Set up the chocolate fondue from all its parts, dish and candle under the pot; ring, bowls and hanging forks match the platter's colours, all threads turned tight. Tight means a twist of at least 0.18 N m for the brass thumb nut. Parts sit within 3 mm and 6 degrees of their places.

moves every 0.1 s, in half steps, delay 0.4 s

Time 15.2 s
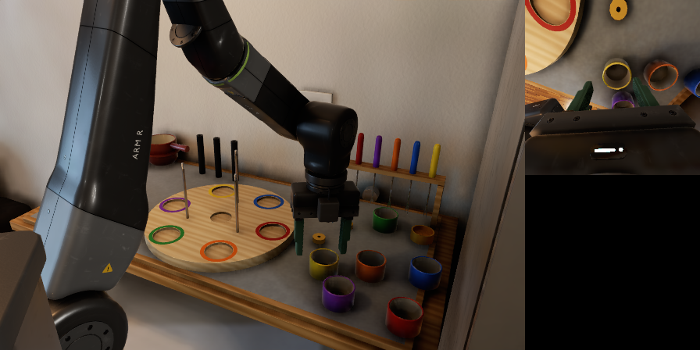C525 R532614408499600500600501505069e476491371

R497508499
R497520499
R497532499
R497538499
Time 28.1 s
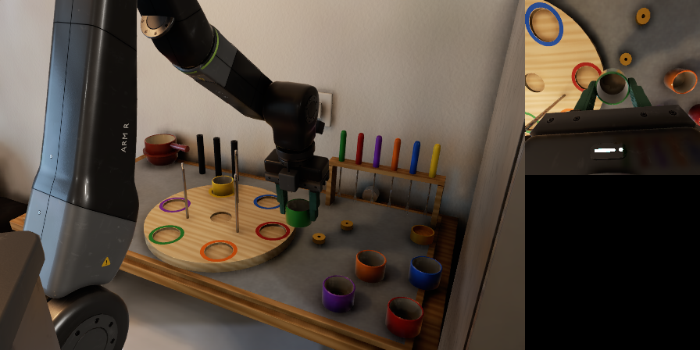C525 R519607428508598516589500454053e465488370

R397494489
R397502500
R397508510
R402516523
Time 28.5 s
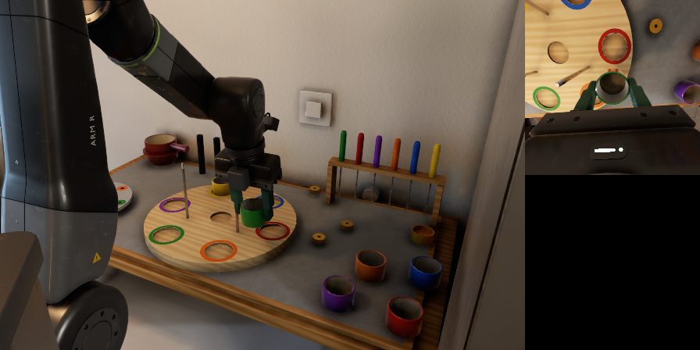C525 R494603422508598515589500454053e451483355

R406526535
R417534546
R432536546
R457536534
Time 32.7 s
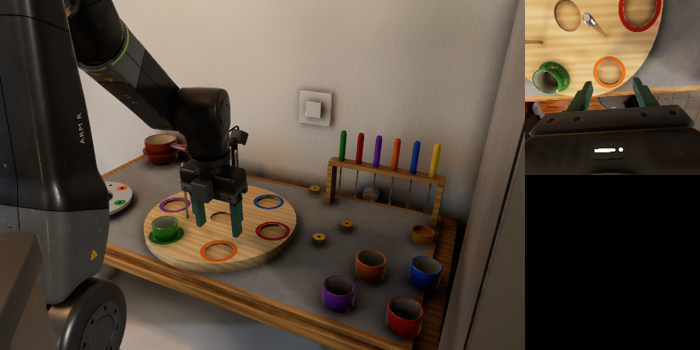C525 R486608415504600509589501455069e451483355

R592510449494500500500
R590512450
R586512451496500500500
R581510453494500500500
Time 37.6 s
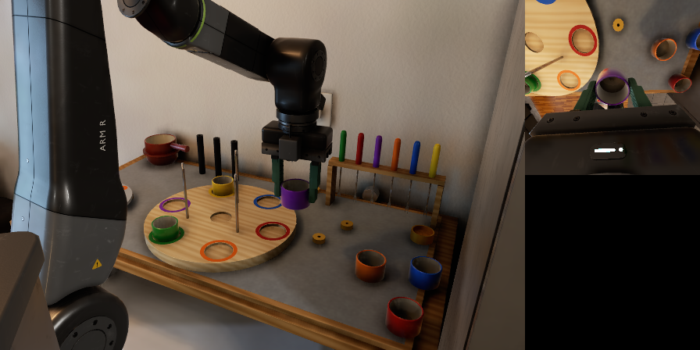C525 R517588416500600500592499461053e460484359

R427504576501494502500
R425518572502494499500
R424528569502492499500
R424536564501492502500
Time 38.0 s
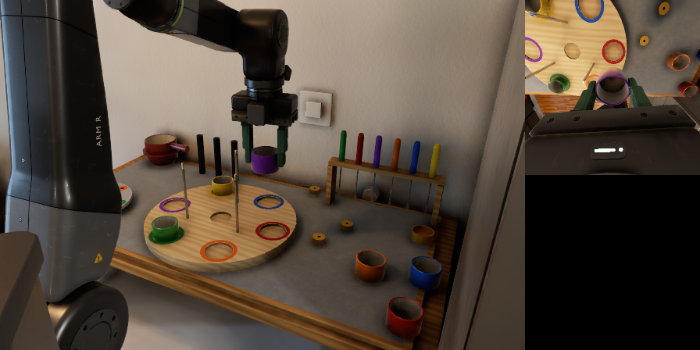C525 R501580435500600499594500467053e455485365

R425542560501494502500
R424548553502494499500
R423552545502494499500
R422558537501494502500
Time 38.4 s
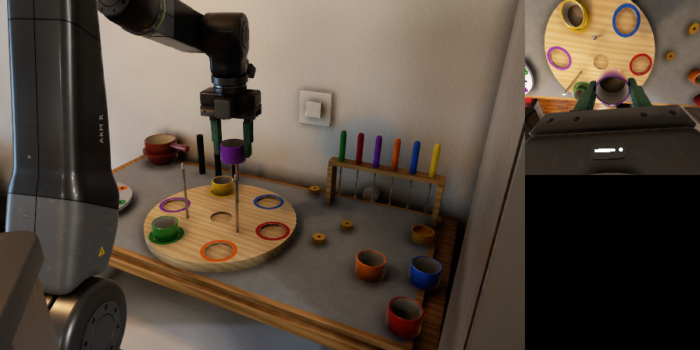C525 R484585452500600499596499472053e452488375

R424566525501496502500
R430572508502496499500
R440570496
R461556494501498502500
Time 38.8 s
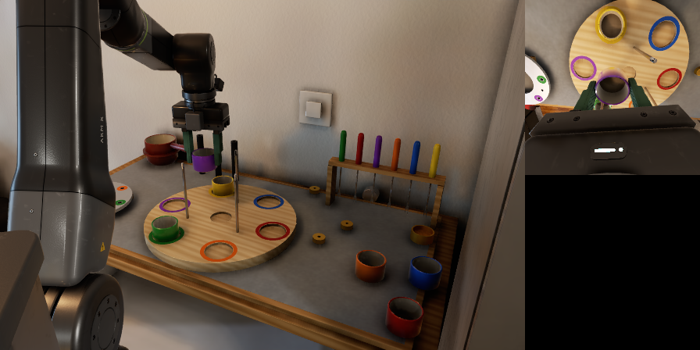C525 R469595462501600499597499476053e448492384

R483538494
R496518495
hold
hold
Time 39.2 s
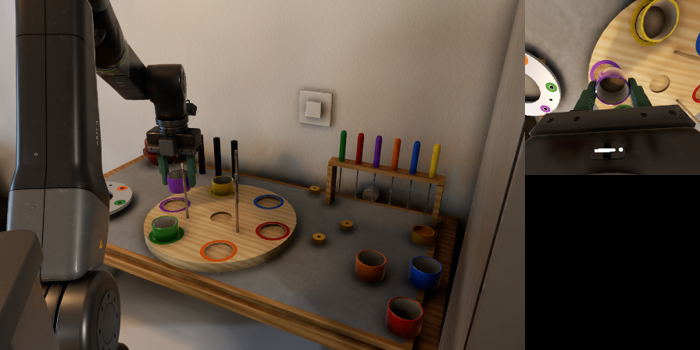C525 R453612465501600500598499479053e441497394

R499498498
hold
hold
R501498497
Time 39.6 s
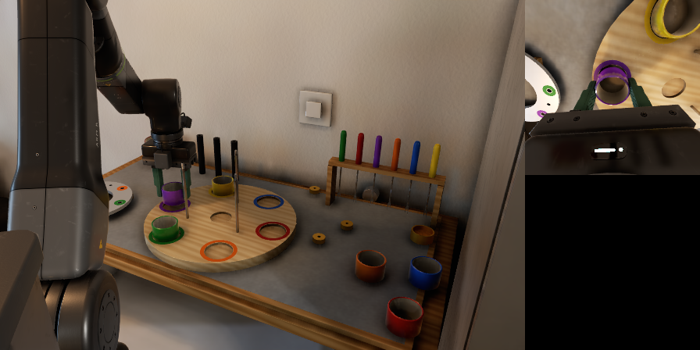C525 R452616465500600500598500479053e441498395

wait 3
R499506498498500501500
R499512498
R501514497498500501500
R500512496
R499510498
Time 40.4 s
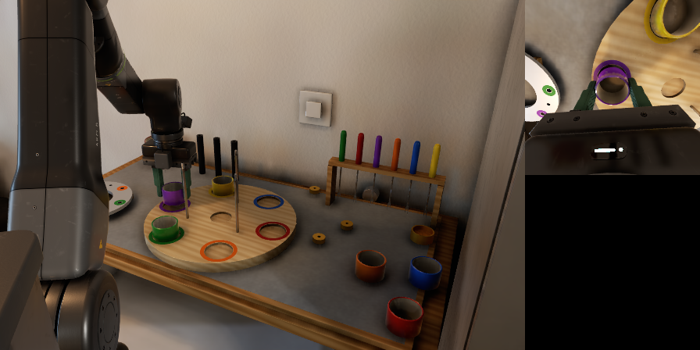C525 R452616465500600500598500479053e441498395

R499508498
R499504498
hold
R499502498
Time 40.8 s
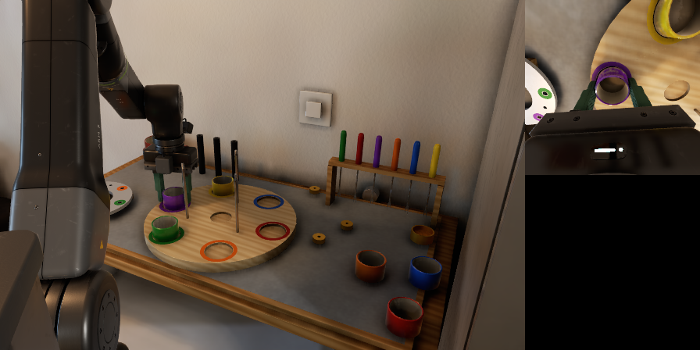C525 R452619465499600498598500479053e441499397

hold
R499502498500500500510
hold
hold
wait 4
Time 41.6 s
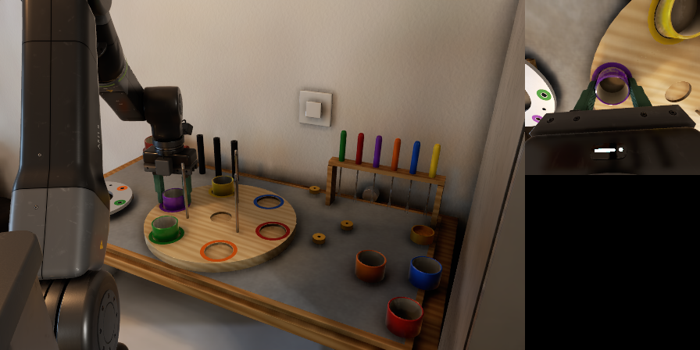C525 R452620465500600499598500479053e441499397

hold
R501484497500500500505
R501464497
R499436498
R501412497
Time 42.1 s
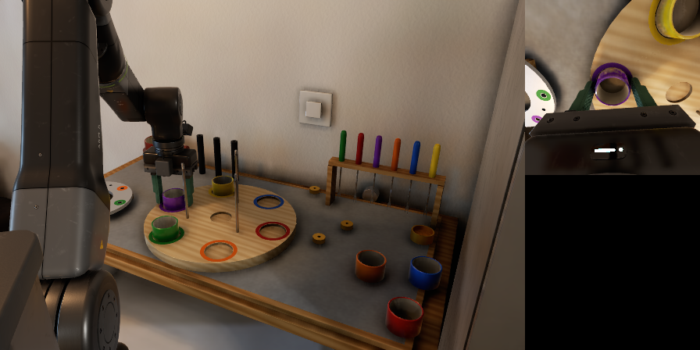C525 R452620465499600498598500479063e441500398

R508402493
R516402487
R532408479
R548418470
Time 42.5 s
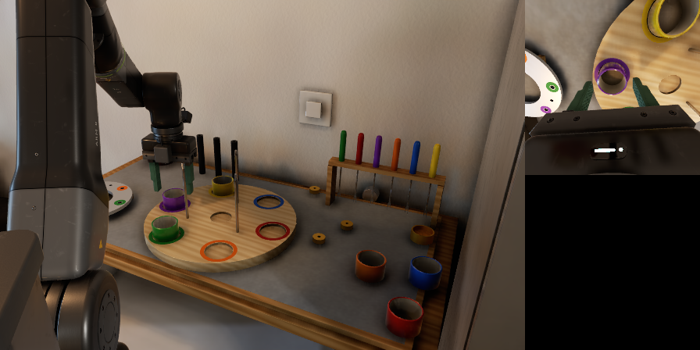C525 R452607465499600498598500479068e442495390

R565436462
R577452455
R584468450
R587480447
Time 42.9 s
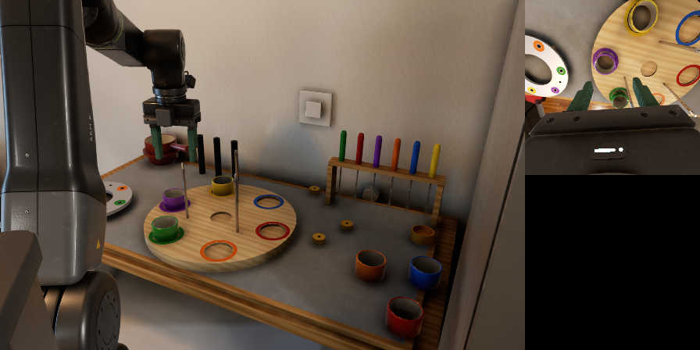C525 R459587461499600499598500479068e445489379

R588492446
R588500446
R587506447
R587510447
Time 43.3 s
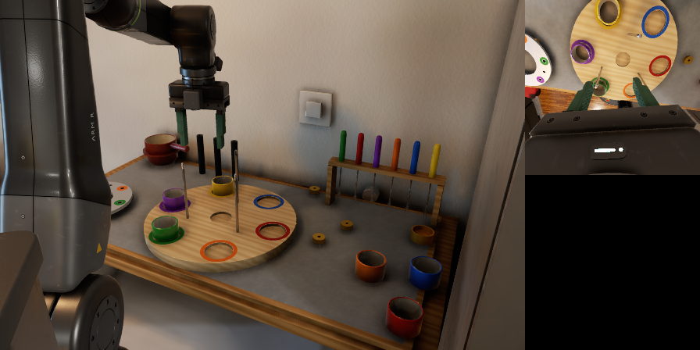C525 R477579450499600499598501479068e450486370

R585516449501500497500
R585522449
R584528450
R582534451
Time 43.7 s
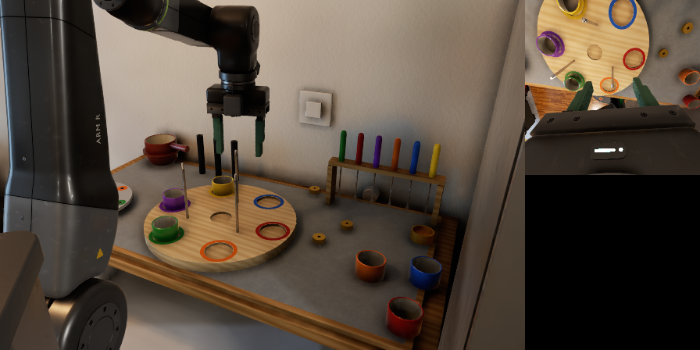C525 R497580439499600499598501479068e455485365

R580538452
R578542452
R576548453502500499500
R574552454
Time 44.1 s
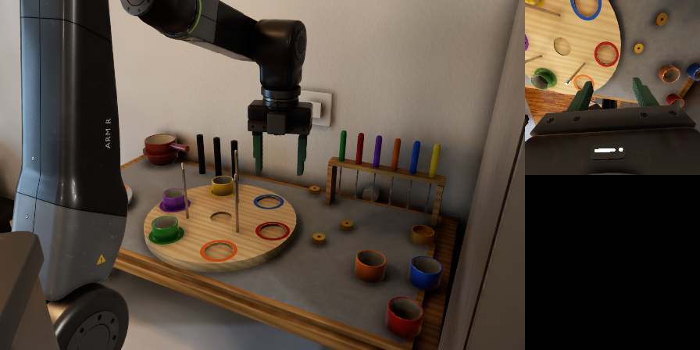C525 R516587428499600499598500479068e462486366

R571554457
R569556458
R566558459
R563554463
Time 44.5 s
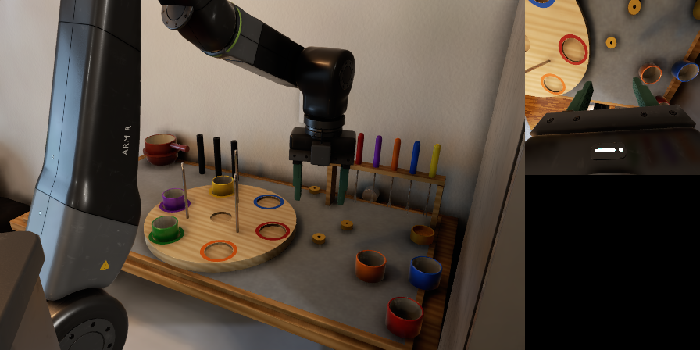C525 R534598417499600500598501479068e472489369

R547540471
R528524483
R512510491
hold
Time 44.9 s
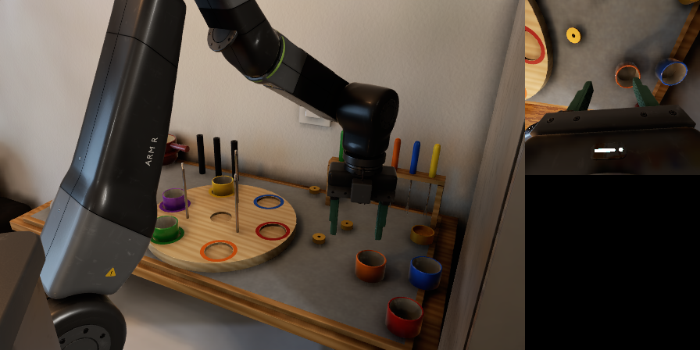C525 R549611408499600500598501479068e485495373

hold
hold
hold
hold
